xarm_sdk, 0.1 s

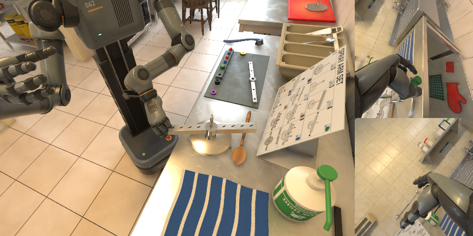R 546 -282 1349, 30 95 11, 93 -32 18, 96, tips 17 -13 122, 29 106 123, 6 107 125, -18 107 121. L 535 -65 936, 18 30 -94, -90 44 -3, 24, tips 17 -18 124, 26 -74 125, 6 -43 73, -13 -41 64. Base. Camera 955 -247 1529, -56 33 -76, 59 80 -9
right.set_servo_cartesian([546.3, -281.8, 1349.0, 57.9, -77.5, -166.1])
right.set_gripper_position(850)
right.move_thumb(16.8, -12.7, 121.9)
right.move_index(29.1, 106.0, 123.5)
right.move_middle(5.6, 107.0, 124.6)
right.move_ring(-18.0, 106.8, 121.1)
left.set_servo_cartesian([534.7, -64.7, 935.6, -178.2, 20.5, -115.3])
left.set_gripper_position(213)
left.move_thumb(17.0, -18.1, 123.5)
left.move_index(26.0, -74.0, 125.1)
left.move_middle(5.6, -43.3, 72.8)
left.move_ring(-13.2, -41.1, 63.5)
base.move(0.0, 0.0, 0.0)

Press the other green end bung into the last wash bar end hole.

right.set_servo_cartesian([546.6, -279.7, 1348.8, 58.0, -77.5, -166.2])
left.set_servo_cartesian([528.0, -71.6, 952.4, -178.2, 20.0, -115.8])
left.set_gripper_position(207)
left.move_thumb(17.2, -19.3, 123.3)
left.move_index(26.2, -74.3, 125.2)
left.move_middle(5.6, -43.6, 74.6)
left.move_ring(-13.2, -40.1, 66.5)
